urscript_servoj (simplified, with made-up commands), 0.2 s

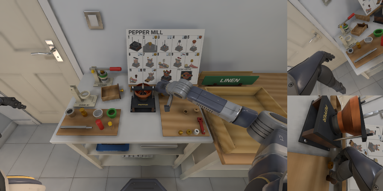R joints 40 67 -92 88 39 -47 -8, 609 -119 34, 46 -29 -84, 54 84 0, 19, tips 15 23 124, 15 70 125, 6 44 74, -10 40 66, -21 39 60. L joints -81 -59 137 108 74 -103 -12, 328 479 197, 0 0 -100, -100 0 0, 96, tips 15 12 123, 21 -106 124, 4 -106 125, -13 -107 122, -28 -104 102. Torso joints 560. Base. Head 0 49. Camera 111 1 578, 66 0 -75, 0 -100 0
right: servoj([0.6905, 1.1654, -1.6013, 1.5340, 0.6765, -0.8146, -0.1330])
right: rq_move(205)
right: set_thumb([0.015, 0.023, 0.124])
right: set_index([0.015, 0.070, 0.125])
right: set_middle([0.006, 0.044, 0.074])
right: set_ring([-0.010, 0.040, 0.066])
right: set_little([-0.021, 0.039, 0.060])
left: servoj([-1.4093, -1.0261, 2.3912, 1.8882, 1.2866, -1.8016, -0.2011])
left: rq_move(0)
left: set_thumb([0.015, 0.012, 0.123])
left: set_index([0.021, -0.106, 0.124])
left: set_middle([0.004, -0.106, 0.125])
left: set_ring([-0.013, -0.107, 0.122])
left: set_little([-0.028, -0.104, 0.102])
set_torso([0.560])
set_base([0.000, 0.000, 0.0000])
set_head([0.0020, 0.8497])

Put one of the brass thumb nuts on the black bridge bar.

right: servoj([0.6917, 1.1560, -1.6283, 1.5216, 0.6544, -0.7871, -0.1145])
right: rq_move(204)
right: set_index([0.015, 0.071, 0.125])
right: set_little([-0.021, 0.039, 0.059])
set_head([0.0047, 0.8494])
